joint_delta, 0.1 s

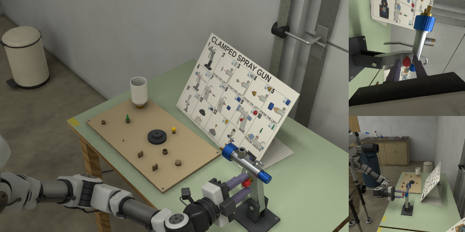R joints -2 47 81 112 36 -83 -1, 695 -430 142, 96 -28 0, 11 36 93, 33. Torso joints 627. Base. Camera -36 -702 1030, 63 42 -65, 55 -83 -1

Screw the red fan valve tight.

R521426439497548550263500 T501 B500500500
